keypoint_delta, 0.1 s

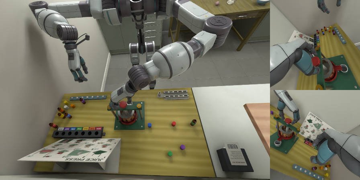R -395 553 514, 0 100 1, -4 1 -100, 40, tips 21 28 153, 34 89 155, 9 88 154. L -152 638 339, -1 100 0, 97 1 25, 49, tips 21 -25 153, 34 -94 155, 9 -95 155. Base. Camera 899, -10 82 56, 99 13 0

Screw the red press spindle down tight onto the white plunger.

R500500500500500505499499496t500500500i501500500 L499500502503500523499500477t500507500i500495500m500496500 B500500500
